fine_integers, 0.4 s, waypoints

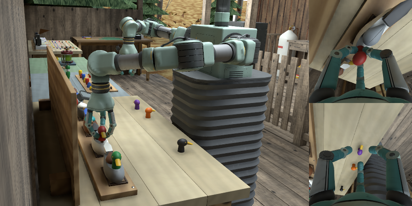R 340 -362 183, 0 0 -100, -99 13 0, 47, tips 0 -31 147, 27 16 147, -27 16 147. L 613 233 94, -1 0 -100, -34 -94 1, 15, tips 0 14 145, 13 -8 146, -14 -9 145. Base. Camera 829 1241 507, -36 -89 -28, -93 36 4
34041,-36181,18281,-20719,23600,42,4718,0,-3149,14655,2745,1579,14657,-2744,1570,14668,61328,23261,9409,30881,-5401,-187,1474,0,1409,14483,1268,-804,14554,-1448,-892,14539,0,0,0

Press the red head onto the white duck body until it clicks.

34018,-36206,18280,-20720,23601,46,4741,0,-3166,14657,2728,1592,14709,-2686,1551,14687,61294,23318,8708,30894,-5398,-190,2994,0,-1636,12296,-2351,1326,11105,2201,1326,11183,4,5,-2
